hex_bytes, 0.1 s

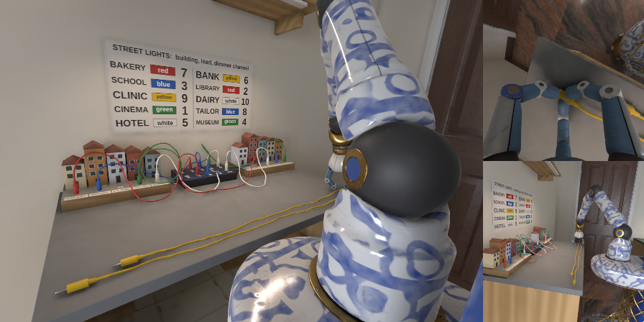R 371 274 719, 27 95 15, -83 30 -46, 11, tips 0 -16 131, 11 5 131, -11 6 131. Base. Camera 279, 1 25 97, 100 -4 0

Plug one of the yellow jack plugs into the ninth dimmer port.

80480279E800800800FFF8008008007FF80780D800800800800800800
